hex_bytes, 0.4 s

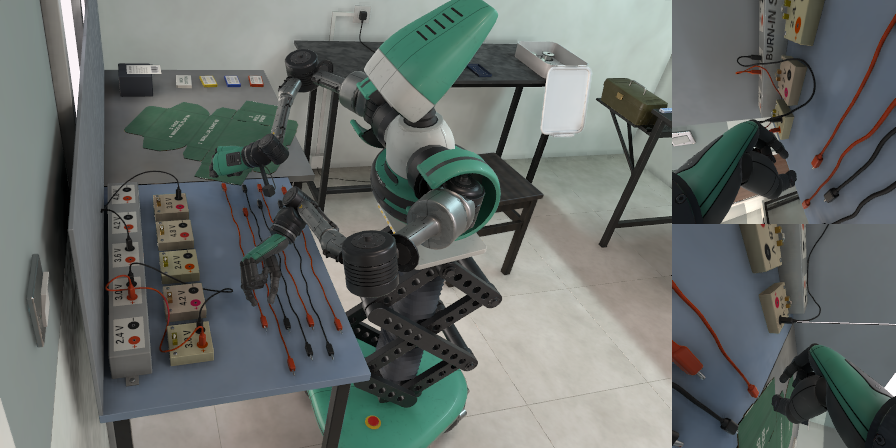R -202 910 1450, -22 70 68, -95 -1 -30, 10, tips 15 29 124, 15 64 125, 6 43 74, -10 40 66, -21 39 60. L -48 907 968, 21 70 -68, 96 -2 28, 9, tips 15 -29 124, 15 -64 125, 7 -43 74, -10 -40 66, -21 -39 60. Base. Camera 972, 7 58 81, 99 -12 0

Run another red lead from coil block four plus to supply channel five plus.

8AD7CA9157FE6D27F9E5B8008008008008008008008008008008008008008008008FA81D8D18026AC79FE72800800800800800800800800800800800800800800800800800800
